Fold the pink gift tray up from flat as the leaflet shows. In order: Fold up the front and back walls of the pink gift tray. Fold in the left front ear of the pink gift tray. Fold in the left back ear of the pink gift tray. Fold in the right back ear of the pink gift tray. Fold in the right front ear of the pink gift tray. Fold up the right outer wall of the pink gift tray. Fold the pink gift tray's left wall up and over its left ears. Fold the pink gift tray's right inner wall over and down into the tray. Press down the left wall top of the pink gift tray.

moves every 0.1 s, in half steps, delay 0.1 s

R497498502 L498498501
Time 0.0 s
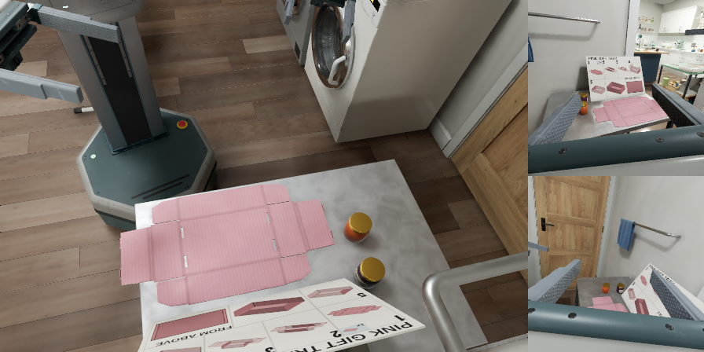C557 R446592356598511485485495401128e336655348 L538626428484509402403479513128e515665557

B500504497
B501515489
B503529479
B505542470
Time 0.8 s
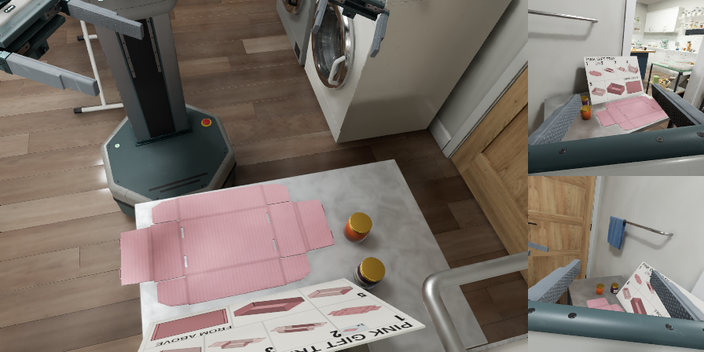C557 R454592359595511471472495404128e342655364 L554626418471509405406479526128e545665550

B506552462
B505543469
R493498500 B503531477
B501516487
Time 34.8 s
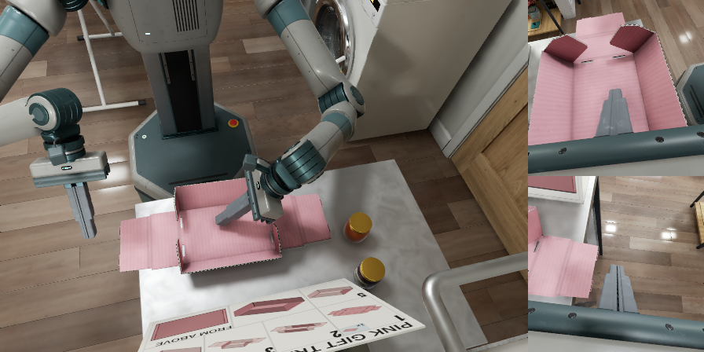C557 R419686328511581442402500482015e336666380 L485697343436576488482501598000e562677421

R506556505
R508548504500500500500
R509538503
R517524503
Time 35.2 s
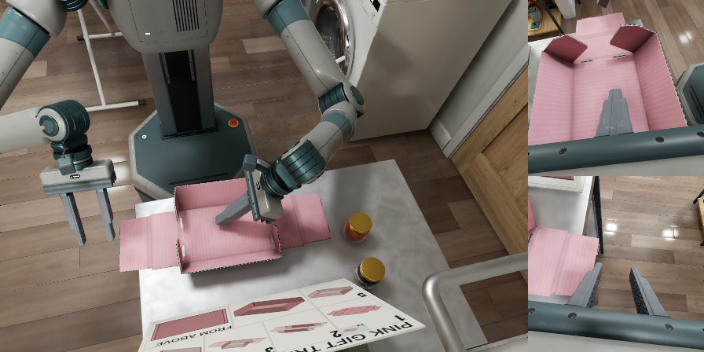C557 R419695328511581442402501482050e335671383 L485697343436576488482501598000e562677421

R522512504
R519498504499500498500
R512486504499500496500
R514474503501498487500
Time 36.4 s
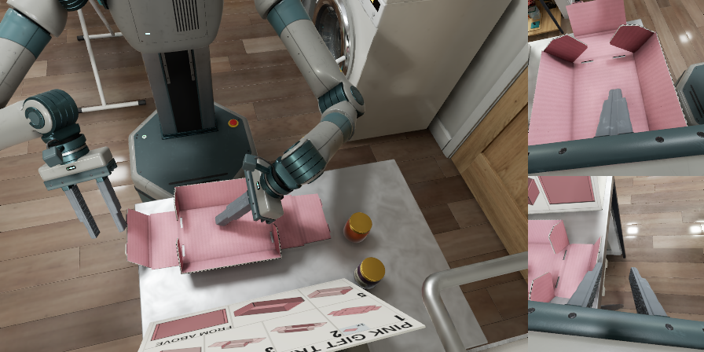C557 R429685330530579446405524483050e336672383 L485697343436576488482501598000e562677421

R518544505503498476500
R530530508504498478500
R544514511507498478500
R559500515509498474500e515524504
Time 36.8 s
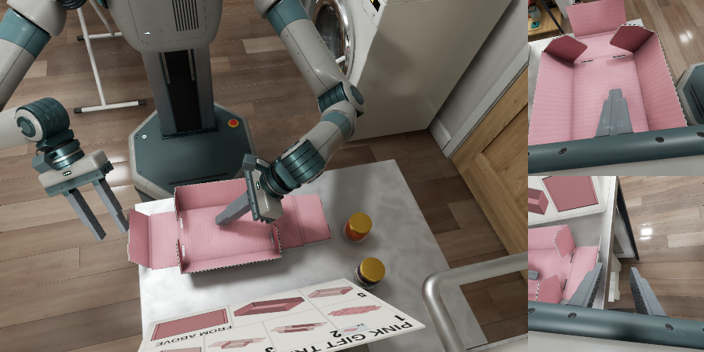C557 R430688330541574446409539484049e331677389 L485697343437577488482501598000e562677421

R570492517510496469500
R577492517509496464500
R579484516506498459500
R579488516508498458500
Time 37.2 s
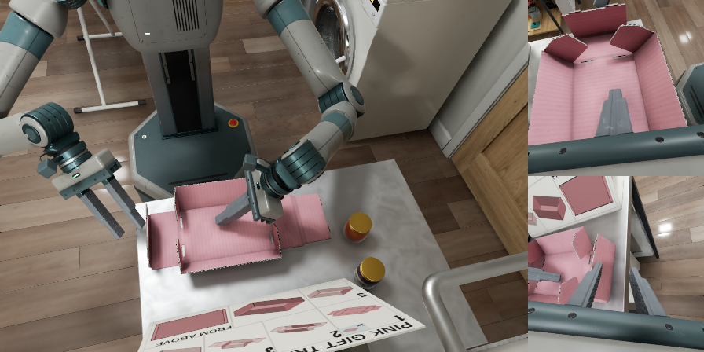C557 R440687332553568450417554486050e334682390 L485697343436576488482501598000e562677421

R576490515506500459500
R570490513
R561488511
R554484511501498494500
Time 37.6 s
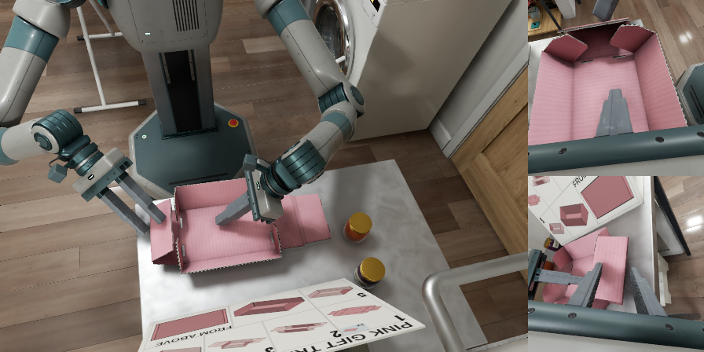C557 R452686334567557452431571488050e340690393 L485697343436576488482501598000e562677421

R550480509501498497500
R546478510
R542480508499500503500
R532486507
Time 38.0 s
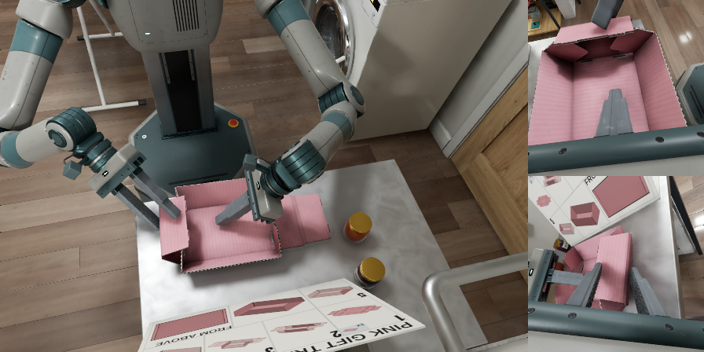C557 R460683336568556453433573488051e347692390 L485697343436576488482501598000e562677421

hold
hold
hold
hold
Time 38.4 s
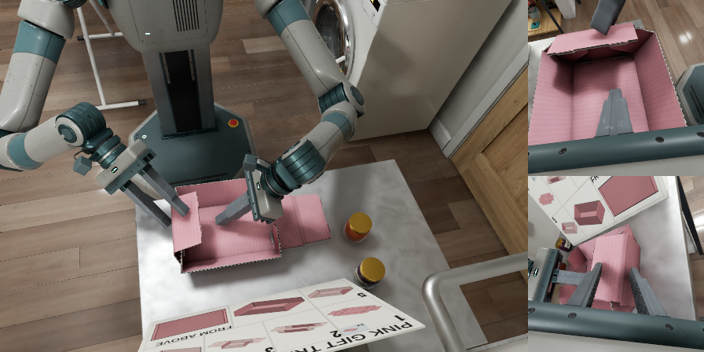C557 R464681337567557453431572488051e352691388 L485697343436576488482501598000e562677421

hold
R475502495499500503500
R448506492498500508500e451480507
R420508487497500517500
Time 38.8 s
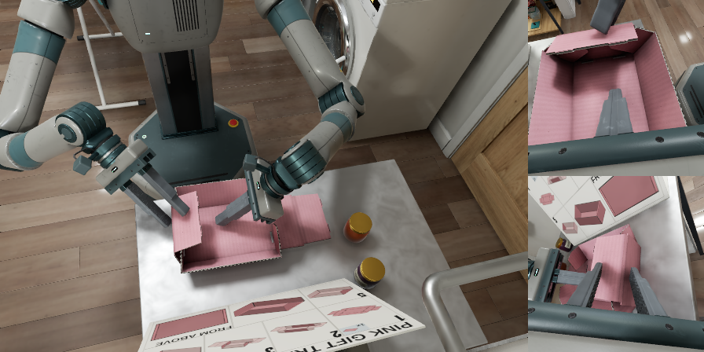C557 R463681337568556453431572488050e351691388 L485697343436576488482501598000e562677421

R405504483496500522500
R400496482496500529500
R398486483494500533500
R404474484495500535500
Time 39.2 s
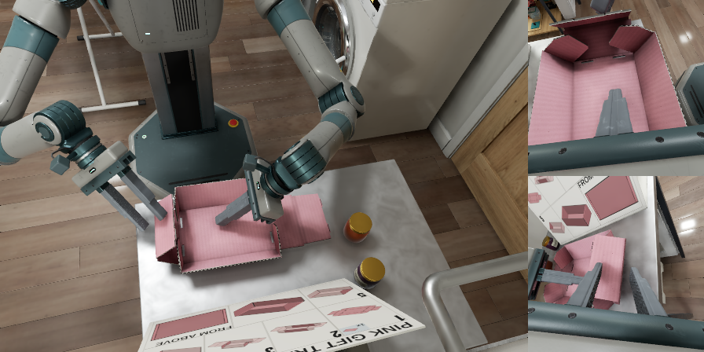C557 R450682334561562451424564486050e340685388 L485697343436576488482501598000e562677421

R418460487494500533500 L501510502502496499500
R447436490494500531500 L516488506502484499500
R479416498495498528500 L536464509503468498500
R510418508493486522500 L555440513503456498500e545488530
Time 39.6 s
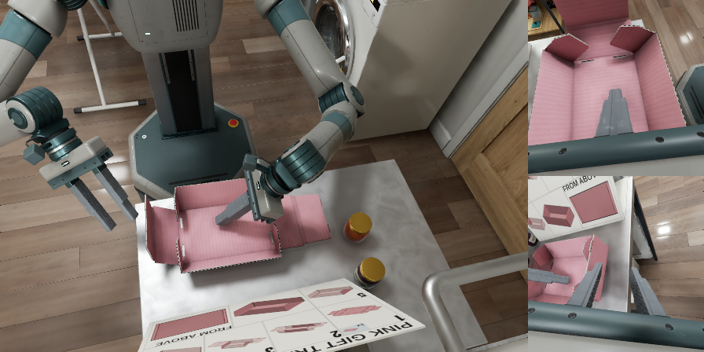C557 R436676331549571449414549484050e334674385 L485697343437576487480500598000e563678422

R530432518490470514500 L564422514502452499500
R538450523488458511500 L566420515502450499500
R542460522486452507500 L566422515502450499500
R548474520486452507500 L568426514502450499500
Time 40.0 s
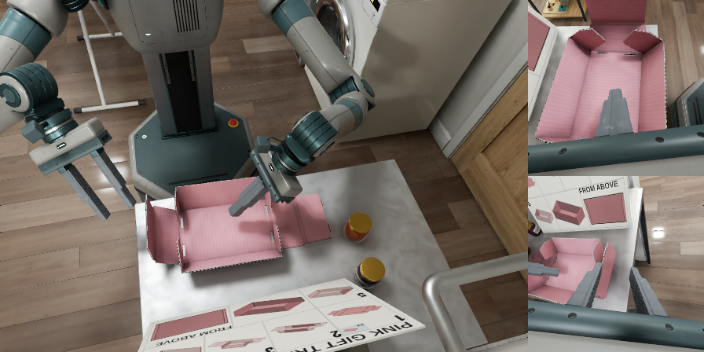C557 R439665333548573452413539471050e339665378 L494687344443577473456499590000e571675427

R554484518486450505500 L571432514502448499500
R559494515486450505500 L579450516502450499500
R560498512486450505500 L587470517502450499500
R560502512487450506500 L596488519502450499500
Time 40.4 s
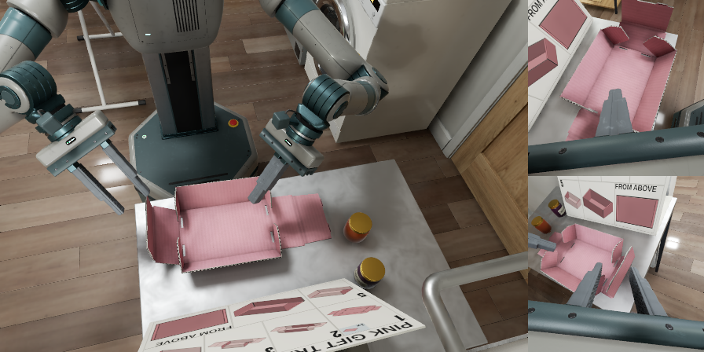C557 R447662336558572461423532445050e341663376 L506676347453578458432499574000e578670432

R561504514486450507500 L599496519502448499500
R560508512485450506500 L599498519503448498500
R557512512485450506500 L599500519503450498500
R554518511486450505500 L597504518502450499500
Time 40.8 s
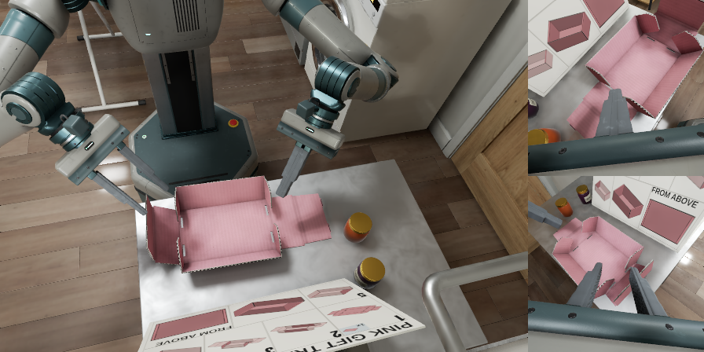C557 R457663338564571473440524424050e347663374 L521674350467579448414499551000e586668441

R552524512487452506500 L596510519502450499500
R554526511487452506500 L596516519502448499500e521508544
R554528511486452505500 L596520519502448496500
R552528512486450505500 L597520518502448496500
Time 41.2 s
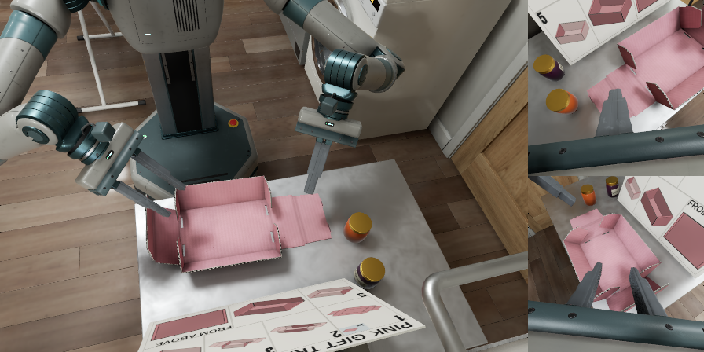C557 R466666339568572486463517409050e353664372 L537676352483580442403498526000e591668449

R551528511485450506500 L593526515502450496500
R549530507485450506500 L588534507502450499500
R546536502486450507500 L578544500502452499500
R543540499487450506500 L554536497502464499500
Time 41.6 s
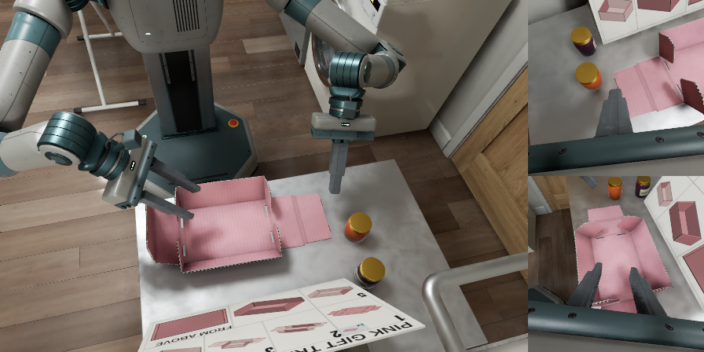C557 R474671341567574499489508401050e361664369 L552680355501581441400499498000e593669455

R539540497487454506500 L529522497
R528526498491466504500
R514514500
hold
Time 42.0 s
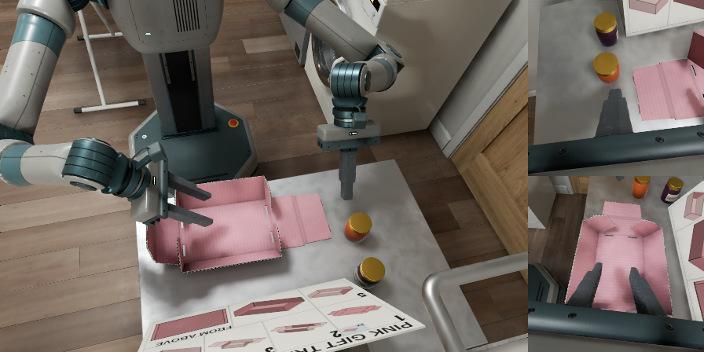C557 R481677340564576511515502401050e370664367 L559685354510581442402500482000e593671456

hold
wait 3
R497498502
hold
R494496502
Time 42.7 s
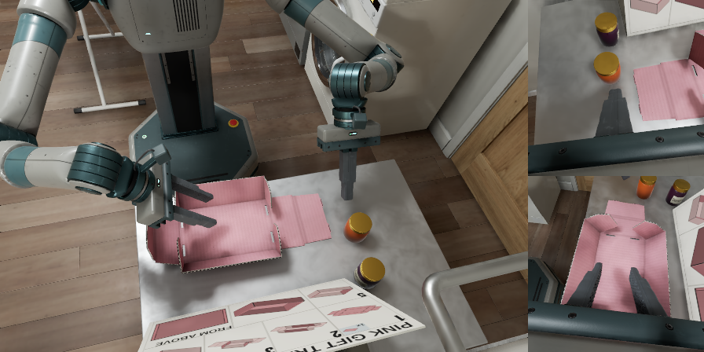C557 R482678340563577512518501402050e371664367 L559685354510581442402500482000e593671456

hold
hold
R498498501
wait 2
R525532505499500498500 L497518502499500498540
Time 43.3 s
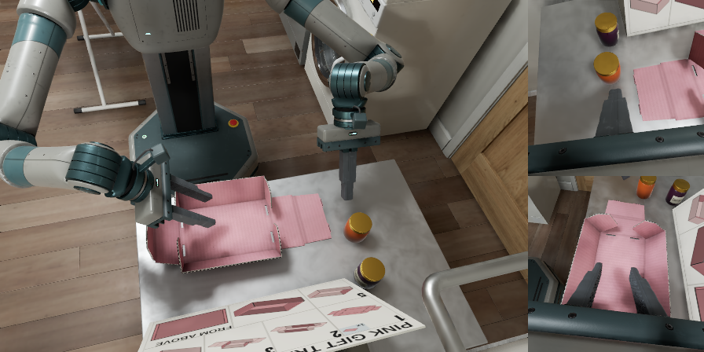C557 R481678340563577512518501402050e371664367 L559685354510581442402500482000e593671456

R549564507497500499500 L495538503499500498540
R564590512 L495552503499500498540
R561592511 L494554502500500500519
R540580509 L491546501
